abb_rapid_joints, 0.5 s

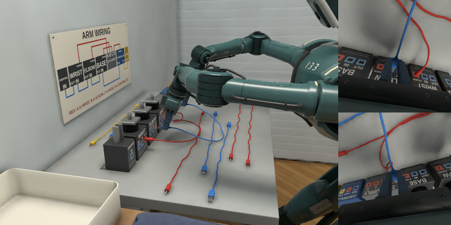R joints 102 49 -102 101 -99 75 -123, 540 -232 103, 34 -2 -94, 6 100 0, 14. L joints 93 -2 -97 65 -103 79 -107, 568 -60 67, 34 3 -94, -6 100 1, 14. Torso joints 296. Base. Camera 263 921 483, 27 -90 -34, -96 -27 -3
T_ROB_R: MoveAbsJ [102.5,48.7,-101.5,100.8,-98.8,75.0,-123.0], vmax, fine, tool0;
T_ROB_R: g_MoveTo 13.8;
T_ROB_L: MoveAbsJ [93.5,-1.7,-97.3,65.2,-103.1,78.7,-107.2], vmax, fine, tool0;
T_ROB_L: g_MoveTo 13.8;
Set_torso [296.1];
Set_base [0.0,0.0,0.0];

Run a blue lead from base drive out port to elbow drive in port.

T_ROB_R: MoveAbsJ [102.0,49.3,-101.2,100.6,-98.2,73.8,-127.7], vmax, fine, tool0;
T_ROB_R: g_MoveTo 0.0;
T_ROB_L: MoveAbsJ [92.0,-1.2,-97.9,64.9,-103.7,76.1,-111.3], vmax, fine, tool0;
T_ROB_L: g_MoveTo 0.1;
Set_base [-0.1,0.0,0.0];
